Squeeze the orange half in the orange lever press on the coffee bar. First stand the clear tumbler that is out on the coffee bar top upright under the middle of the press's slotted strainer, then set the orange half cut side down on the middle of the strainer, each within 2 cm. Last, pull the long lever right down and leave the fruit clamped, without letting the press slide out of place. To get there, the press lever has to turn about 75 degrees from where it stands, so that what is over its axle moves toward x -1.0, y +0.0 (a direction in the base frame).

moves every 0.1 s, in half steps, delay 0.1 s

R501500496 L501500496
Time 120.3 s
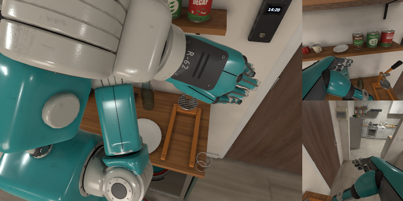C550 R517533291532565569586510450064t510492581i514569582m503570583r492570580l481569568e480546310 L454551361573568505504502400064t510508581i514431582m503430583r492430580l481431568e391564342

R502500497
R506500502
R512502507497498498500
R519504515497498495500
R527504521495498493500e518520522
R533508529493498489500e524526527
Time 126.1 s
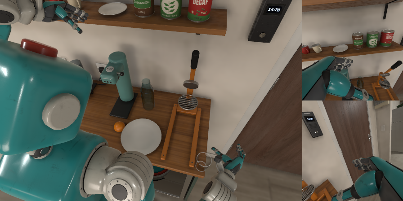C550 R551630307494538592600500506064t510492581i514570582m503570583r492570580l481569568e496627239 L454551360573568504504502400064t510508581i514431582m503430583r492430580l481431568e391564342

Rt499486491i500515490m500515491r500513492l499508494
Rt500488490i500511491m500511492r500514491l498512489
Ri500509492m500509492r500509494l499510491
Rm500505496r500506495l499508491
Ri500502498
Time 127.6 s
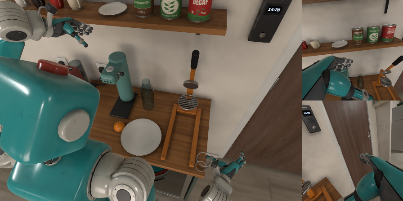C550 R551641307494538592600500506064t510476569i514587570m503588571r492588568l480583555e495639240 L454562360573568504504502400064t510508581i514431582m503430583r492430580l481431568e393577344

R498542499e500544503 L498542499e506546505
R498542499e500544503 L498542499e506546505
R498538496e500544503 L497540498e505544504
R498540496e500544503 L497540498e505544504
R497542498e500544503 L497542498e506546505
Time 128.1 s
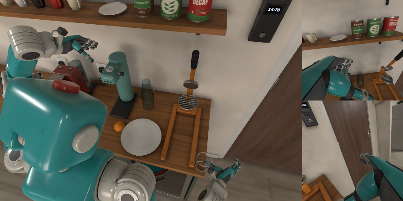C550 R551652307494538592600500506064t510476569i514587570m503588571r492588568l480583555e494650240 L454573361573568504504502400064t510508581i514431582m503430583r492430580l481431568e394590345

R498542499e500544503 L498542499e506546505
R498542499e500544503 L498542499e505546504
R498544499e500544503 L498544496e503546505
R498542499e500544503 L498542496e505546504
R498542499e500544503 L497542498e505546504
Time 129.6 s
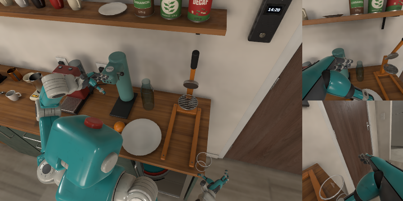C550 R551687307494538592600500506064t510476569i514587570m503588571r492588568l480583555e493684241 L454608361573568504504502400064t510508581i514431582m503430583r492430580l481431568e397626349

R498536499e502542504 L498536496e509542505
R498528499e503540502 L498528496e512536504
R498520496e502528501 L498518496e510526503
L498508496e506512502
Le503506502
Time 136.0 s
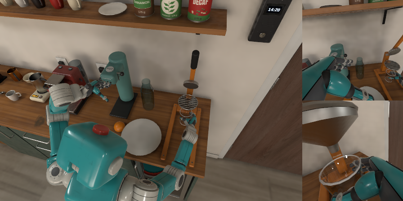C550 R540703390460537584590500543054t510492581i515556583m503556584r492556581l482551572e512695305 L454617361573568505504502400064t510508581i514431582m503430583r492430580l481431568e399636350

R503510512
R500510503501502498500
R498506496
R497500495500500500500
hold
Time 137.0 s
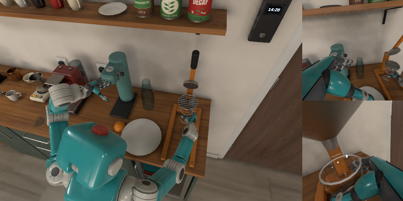C550 R541705394460537584590500543055t511492581i514557583m503556584r492556581l482551572e513691310 L454617360573568504504502400064t510508581i514431582m503430583r492430580l481431568e399636350

R498498496t500496499i500503500m500504500r500504500l500504500
R498496493t499494498i500512499m500516499r500512500l500513497
R499496492t499489492i500522492m500522493r500521494l499520492
R499496492t500487490i500516494m500516494l500517492
R502496488t501489489i499507495m500508495r500510495l500510494
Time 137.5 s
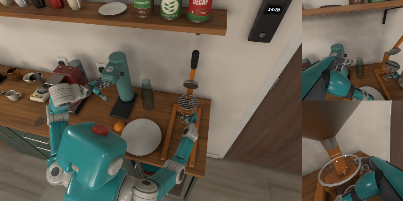C550 R541706393460537584590500543064t511481576i515575580m503575581r492573579l482568568e513691309 L454617361573568504504502400064t510508581i514431582m503430583r492430580l481431568e399636350

R507494475t499501500i500504497l500505496
R512490459t499506505i500503497l500504497
R512486438500498500500i500503497
R501486422500496497500
R477484413495490493500t500502501
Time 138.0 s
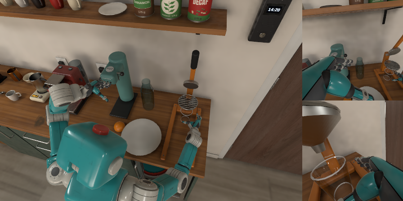C550 R544704383460537583590500544064t510481576i514578578m503579578r492579575l482577562e515695301 L454617360573568504504502400064t510508581i514431582m503430583r492430580l481431568e399636350

R451482414493486489500
R422484440491478485500
R402488473489474481500
R390492499488470480500i500502498
R389492514488470480500i500502498
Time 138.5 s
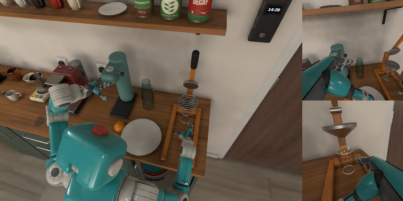C550 R527701368452549573581493558064t510483576i514578578m503579578r492579575l482577561e513702284 L454617360573568504504502400064t510508581i514431582m503430583r492430580l481431568e399636350

R390490519488470480500i500502498
R390490519488470480500
R390492519489470478500i500503498
R390494519489470478500
R390496519488470480500
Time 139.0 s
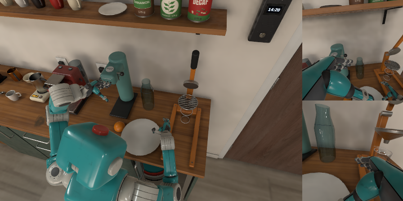C550 R500700373446565554562487577064t510483576i514578578m503579578r492579575l482577561e508703291 L454617360573568504504502400064t510508581i514431582m503430583r492430580l481431568e399636350

R390498519488472480500
R390504522488472480500e475482560
R390508522489472481500e487470564
R394510520488474483500e490462567
R400512520490476484500e477460564
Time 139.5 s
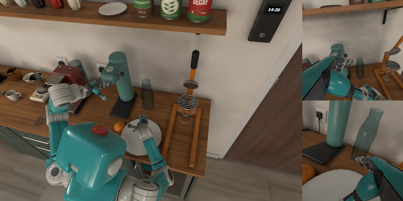C550 R471701378448579532538487592064t510483576i514578578m503579578r492579575l482577561e501700306 L454617361573568505504502400064t510508581i514431582m503430583r492430580l481431568e399636350

R411510518491478485500e462466554
R425508514493482487500
R444506509495486491500
R462504506495490493500
R480500502
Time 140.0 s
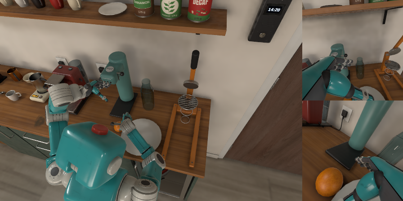C550 R448704383455588516518492598064t510483576i514579578m503579578r492579575l482577561e492692318 L453617361573568504504502400064t510508581i514431582m503430583r492430580l481431568e399636350

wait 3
Ri500501499
hold
R504498495
hold
hold
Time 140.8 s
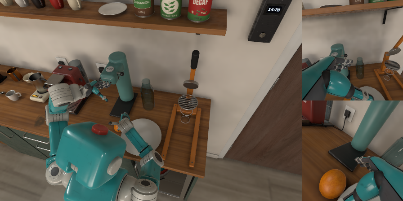C550 R447704384456589514517492598064t510483576i514578578m503579578r492579575l482577561e490691319 L454617361573568504504502400064t510508581i514431582m503430583r492430580l481431568e399636350

R502500497
hold
hold
R494514501t500503502i500498501m500497502r500498502l500497502
R488532503t502503502i500499500l500498502e495498503
R482540503501498498500e495496506
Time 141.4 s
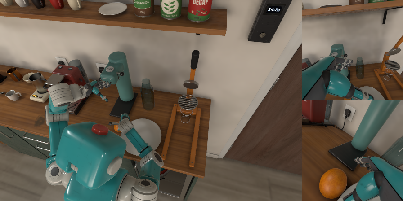C550 R446706384456589514517492598064t510483577i513577579m503579578r492578576l482576562e490692319 L454617361573568504504502400064t510508581i514431582m503430583r492430580l481431568e399636350

R482540503e494492508
R485536503m500499500e494492508
R489530501e495490509
R493520499t499500500e497490507
R494514498t498500500e495492506
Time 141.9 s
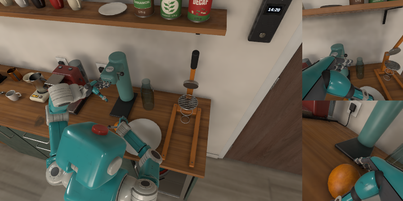C550 R442716386456589514516492598064t512486578i513575580m503576580r492577577l482575563e489690321 L454617361573568504504502400064t510508581i514431582m503430583r492430580l481431568e399636350

hold
hold
hold
Rt499511504i501483503m500488503r499486503l500486508
Rt500514504
Rt500512503i500487502m500489503r500488502
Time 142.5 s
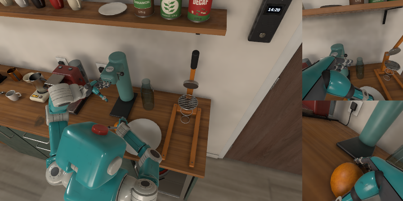C550 R441718386456589514516492598064t510488579i514572581m503573580r492574578l481572565e489690321 L454617361573568504504502400064t510508581i514431582m503430583r492430580l481431568e399636350

Rt500507501i500501500m500488501r500492500
Rt500499499i499497500m500499500l500497501
Rt500510501i500490500m500497500r500498500
Rt500522501i500486500m500496500r500497500
Rt500524501m500495500
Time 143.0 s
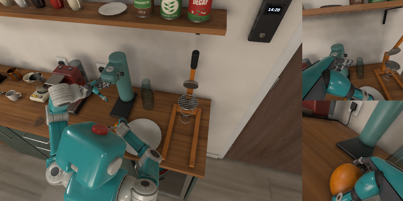C550 R441718386456589514516492598058t510494581i514560583m503563583r491561580l482559572e489690321 L454617361573568504504502400064t510508581i514431582m503430583r492430580l481431568e399636350

R501490498t500527501i499483498m500489499r501496500l500497500
R501472498t500529501l500494500e510482513
R504450498e519474518
R514434496500502500500e522472517
R533426493500508500500t500528500e530476511
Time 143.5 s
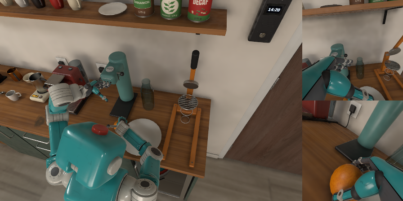C550 R441712386456589515516492598054t510496582i514558583m502561583r492560580l482554572e491687323 L454617361573568504504502400064t510508581i514431582m503430583r492430580l481431568e399636350

R560424492502514501500e545478505
R582430491502518501500
R593436490500518500500
R597442491500520500500
R600444490500520500500
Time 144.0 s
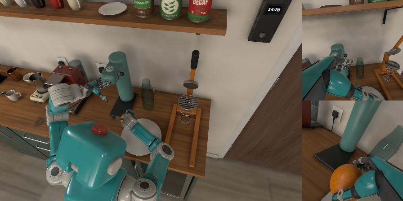C550 R458694385458589520528492596054t510496582i514558583m502561583r492560580l482553572e503682323 L454617361573568504504502400064t510508581i514431582m503430583r492430580l481431568e399636350

R600444490500520500500
R597444491500520500500
R597444491500520500500
R599446492500522500500
R599450492500522500500
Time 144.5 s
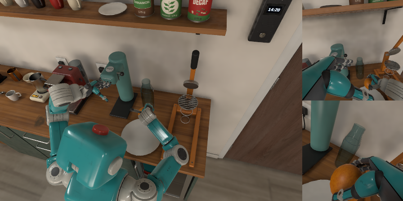C550 R484680383462589527545492589054t510496582i514558583m502561583r492560580l482553572e517676318 L454617361573568504504502400064t510508581i514431582m503430583r492430580l481431568e399636350

R602454492500522500500
R605462494500522500500
R605472497500522500500
R597480501500520500500
R584490501500518500500t499527500m501490499r500496501
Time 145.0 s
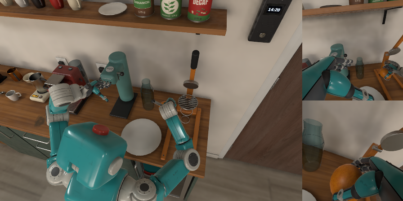C550 R509670382468588534561492579054t510496582i514558583m502561583r492560580l482553572e525669313 L454617360573568504504502400064t510508581i514431582m503430583r492430580l481431568e399636350

R567494500500514500500
R550496499500510500500
R530496498501508498500
Rt500528500r501497500
R500498497
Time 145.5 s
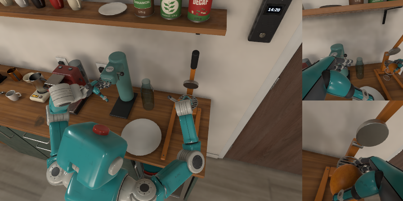C550 R528668383472588538571492570054t509496582i514558583m503561583r491560581l482553572e528667311 L454617360573568504504502400064t510508581i514431582m503430583r492430580l481431568e399636350

hold
hold
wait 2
R494498498
Rt501527500r500497500
hold
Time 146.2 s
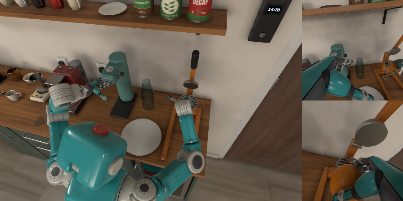C550 R528668383473588538571492570054t509496582i514558583m503561583r492560581l482553572e528667311 L454617360573568505504502400064t510508581i514431582m503430583r492430580l481431568e399636350

hold
R509502507500502500500t502528500
R522506520498506499500
R530508529498508499500
R532510531500508500500
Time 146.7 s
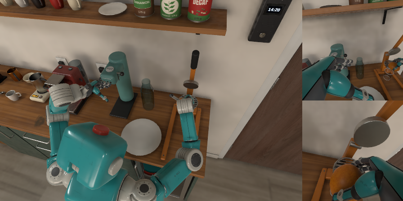C550 R532669386474589538573492568054t510496582i514558583m503561583r492560580l482553572e527666313 L454617360573568505504502400064t510508581i514431582m503430583r492430580l481431568e399636350

R527512527500508500500
R522514520500506500500
R516516515501504498500
R509516507
R506514502500502500500
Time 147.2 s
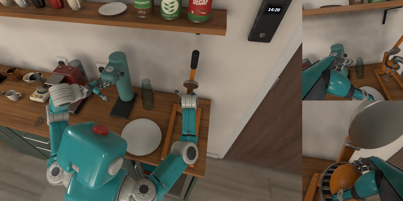C550 R538672393476589539576492564054t510496582i514558583m503561583r492560580l482553572e523663318 L454617360573568505504502400064t510508581i514431582m503430583r492430580l481431568e399636350

R501510498
R497504498
Rt499528500m500491499
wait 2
R498502496t499514502i499492500m500495500r500499500
Rt501500500i501500500m501500500r500499500
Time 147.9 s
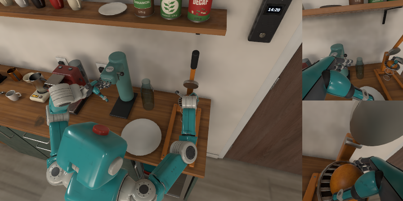C550 R539675394476589539577492563056t511495582i514559583m503561583r491560580l482553572e522663318 L454617360573568505504502400064t510508581i514431582m503430583r492430580l481431568e399636350

Rt500498500i500502500m500502500r500502500l500502500
R497500498t500497499i500504500m500504500r500504500l500505500
R497498498t499493496i499512498m500511498r500511499l500511498
R498496496t499492495i500513497r500510498l500514495
R497492495t499496498i500509498r500508498l500511495
R498486493t501501501i500503499
R504478485l500504497
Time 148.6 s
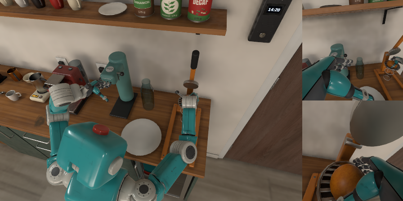C550 R539674394476589539577492563064t510486578i514573580m503573581r491572579l481567568e522663319 L454617361573568504504502400064t510508581i514431582m503430583r492430580l481431568e399636350

R510470475i500499500
R517456463t500501500l500502499
R521442455503500502500t498501500
R522424451511498506500
R519412451519496508500t499500500
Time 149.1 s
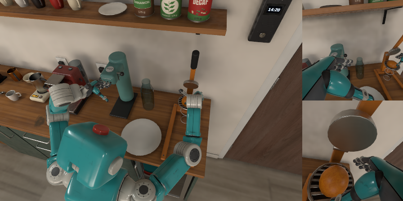C550 R542666389476589540577492563064t511489580i514572580m503573581r491573578l481572565e526660315 L454617360573568504504502400064t510508581i514431582m503430583r492430580l481431568e399636350

R512410459528496512500
R506414467533496516500e515480481
R501418473533494516500e510482485
R499422476534494515500e507486488
R495422481536494516500
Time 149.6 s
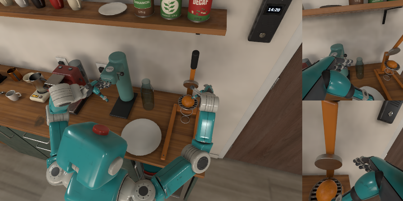C550 R546642379464573559576486564064t510489580i514572580m503573581r491573578l481572565e531655309 L454617360573568504504502400064t510508581i514431582m503430583r492430580l481431568e399636350

R494422485535496517500
R490422490535496517500
R487424494536494516500
R485426496534494515500
R486428499533494516500
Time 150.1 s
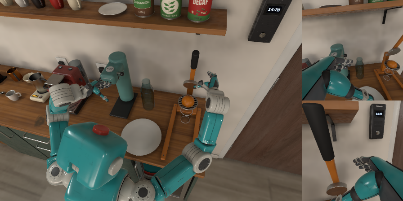C550 R545621376452544576576477561064t510489580i514572580m503573581r491573578l481572565e531651308 L454617360573568505504502400064t510508581i514431582m503430583r492430580l481431568e399636350

R487436500529496515500
R488446498524498512500
R490458497519498508500
R493470497513498506500
R494484498
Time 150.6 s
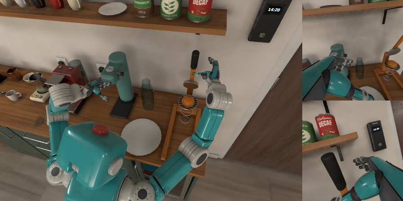C550 R542606376446521582576472558064t510489580i514572580m503573581r491573578l481572565e528647311 L454617360573568505504502400064t510508581i514431582m503430583r492430580l481431568e399636350

hold
hold
R495500496502500501500
hold
hold
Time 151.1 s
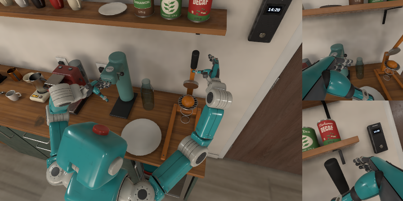C550 R542603376445516582577471557064t510489580i514572580m503573581r491573578l481572565e528646312 L454617360573568505504502400064t510508581i514431582m503430583r492430580l481431568e399636350

hold
R490502510t500511503i500490503m500488502r500489502l500489506
R478504524i500489503
R472504532t500510502i500490502
R470504535500500497500i500488500m500488500r500487500l501491502
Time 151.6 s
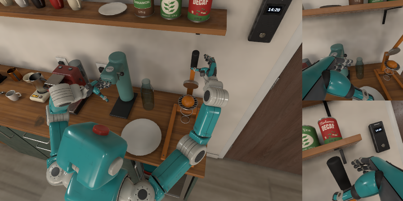C550 R539603380445516582577471557056t510498582i514563583m503563583r491564580l481563571e527646313 L454617360573568505504502400064t510508581i514431582m503430583r492430580l481431568e399636350

R473504530i500490500m500488500r500488500l501489501
R478504524t500508500i500490500m500488500r500488500l500489500
R482504516t500510500i500495500m500495500r500495500l500496500
R485502509t500510500i500495500m500496500r500496500l500497500
R490504497504500498500t500503500i500498500m500499500
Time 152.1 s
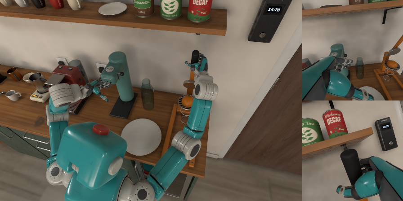C550 R534605388445516582576470557032t510508583i514550583m503549583r491550580l482550572e523645317 L454617360573568505504502400064t510508581i514431582m503430583r492430580l481431568e399636350

R491506485507498498500t500508499i500492499m500495499
R492510475509496495500t502521494i499486496m500493498l500499500
R489512466513494493500t503530488i499482494m500490497
R487518459519492489500t500497501i500505501m500502501
R483524453520490488500i501512503
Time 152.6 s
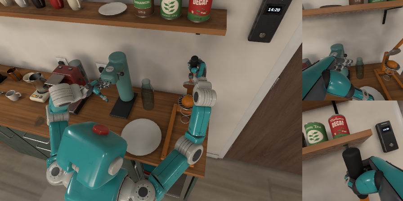C550 R532607383443512581573462557000t511529578i513536580m503540581r491548580l482549572e525652316 L454617360573568504504502400064t510508581i514431582m503430583r492430580l481431568e399636350

R484530446522488485500t498483505i501513503
R482536442525488482500t499492501i501505500
R481544441529488480500t500498500i500499500
R481548444529488480500
R481552447527488478500t500502500
